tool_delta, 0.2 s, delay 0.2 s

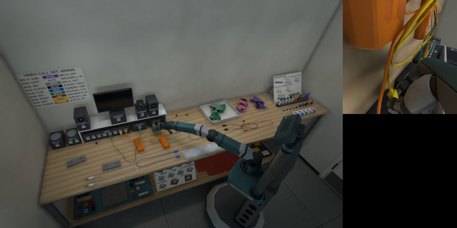R -120 1242 1235, -27 54 80, -90 15 -41, 4, tips 17 32 125, 16 56 126, 7 45 62. Base. Camera 1282, 2 66 75, 100 -3 0

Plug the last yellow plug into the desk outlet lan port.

R497500501500500500496t499519494i503482492m500500500 B500500500
